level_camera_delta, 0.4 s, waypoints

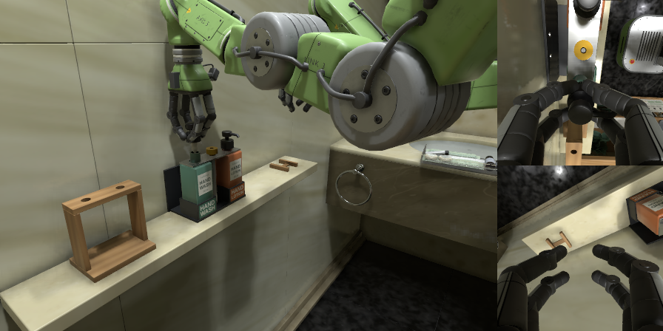R 127 152 889, -23 95 23, -88 -10 -47, 29, tips 18 -23 147, 18 23 147, -18 22 147, -18 -22 146. L -125 185 710, 0 100 0, 81 0 -59, 2, tips 19 9 145, 18 -10 145, -18 -11 146, -18 12 146. Base. Camera 386, 0 35 94, 100 1 0

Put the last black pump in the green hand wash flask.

R500499500500500500500t500500500i500500500m500499499r500500500 L501521499500500500498t499489495i500519490m500520490r500479490 B500500500
